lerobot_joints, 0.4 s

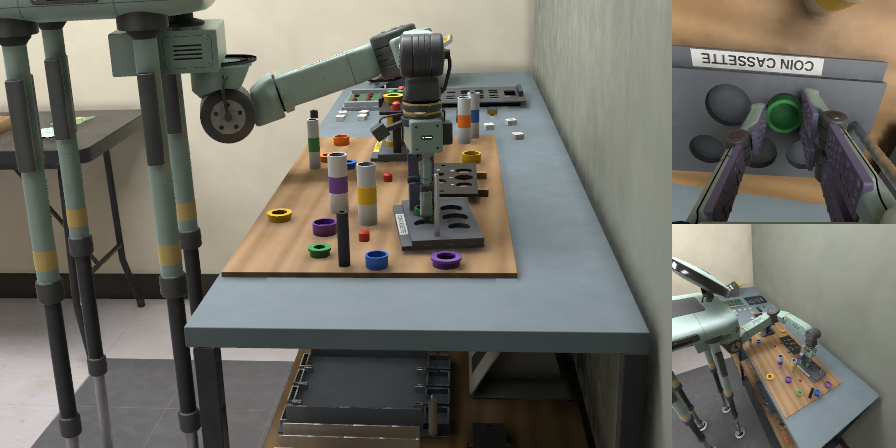R joints -6 106 82 99 73 95 83, 573 -361 50, 0 0 -100, -3 100 0, 29. Torso joints 573. Base. Camera 385 -1836 502, 2 95 -31, 100 -4 -5
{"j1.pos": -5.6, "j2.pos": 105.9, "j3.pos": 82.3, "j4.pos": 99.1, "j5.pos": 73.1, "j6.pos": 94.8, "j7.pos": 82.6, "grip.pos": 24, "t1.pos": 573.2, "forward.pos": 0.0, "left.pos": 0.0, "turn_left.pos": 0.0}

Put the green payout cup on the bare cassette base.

{"j1.pos": -5.6, "j2.pos": 105.9, "j3.pos": 82.4, "j4.pos": 99.3, "j5.pos": 73.2, "j6.pos": 94.7, "j7.pos": 82.5, "grip.pos": 37, "t1.pos": 573.1, "forward.pos": -0.1, "left.pos": 0.0, "turn_left.pos": 0.0}
